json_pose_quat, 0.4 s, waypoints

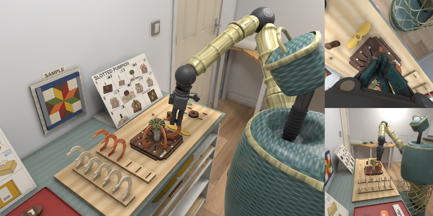R 499 -58 147, 10 6 -99, -50 86 0, 3. Camera 37 721 803, 48 -69 -54, -82 -58 2
{"arm": {"position": [0.499, -0.058, 0.147], "rotation": [0.059, -0.261, 0.963, 0.018], "gripper": 0.003}}

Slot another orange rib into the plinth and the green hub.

{"arm": {"position": [0.498, -0.056, 0.144], "rotation": [0.063, -0.261, 0.963, 0.017], "gripper": 0.000}}
